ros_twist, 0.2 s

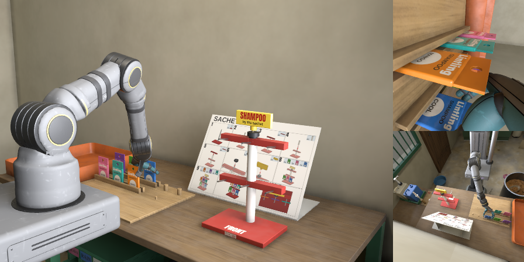R 601 248 66, 74 -2 -67, 3 100 0, 68, tips 12 -1 104, 18 79 106, 3 79 106. Base. Camera -361 -738 481, 77 61 -19, 62 -78 1

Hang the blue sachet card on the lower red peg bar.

twist: {linear: {x: 0.004, y: -0.001, z: -0.003}, angular: {x: 0.00, y: 0.00, z: 0.00}}
gripper: {position: 0.059}
thumb: {thumb_x: -0.001, thumb_y: 0.023, thumb_z: 0.000}
index: {index_x: 0.000, index_y: -0.021, index_z: 0.000}
middle: {middle_x: 0.000, middle_y: -0.021, middle_z: 0.000}
cmd_vel: {linear: {x: 0.000, y: 0.000}, angular: {z: 0.00}}
